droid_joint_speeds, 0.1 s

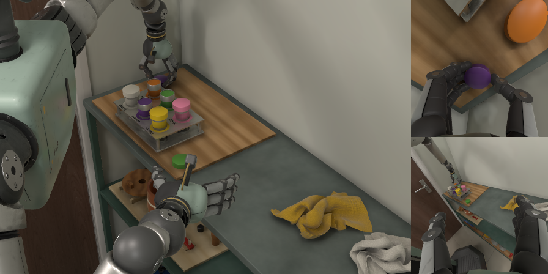R joints 14 40 0 140 -72 10 166, 386 -43 318, 15 94 -30, 97 -19 -13, 126, tips 0 -75 145, 23 74 147, 0 74 147, -23 74 147. L joints 121 68 133 62 22 37 110, 205 821 29, 1 0 -100, -99 16 -1, 42, tips 0 27 144, 23 -23 145, 0 -33 147, -23 -23 146. Torso joints 807. Base. Camera 481 -1030 1122, -6 81 -58, 100 6 -2

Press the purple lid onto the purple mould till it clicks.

[0.00, 0.00, 0.00, 0.00, 0.00, 0.00, 0.00, 0.00, 0.000, 0.000, 0.000, 0.000, 0.000, 0.000, 0.000, 0.000, 0.000, 0.000, 0.000, 0.000, 0.43, -0.22, -0.45, 0.27, 0.07, 0.01, 0.21, 0.78, 0.000, 0.000, 0.000, 0.000, 0.000, 0.000, 0.000, 0.000, 0.000, 0.000, 0.000, 0.000, 0.000, 0.000, 0.000, 0.00]
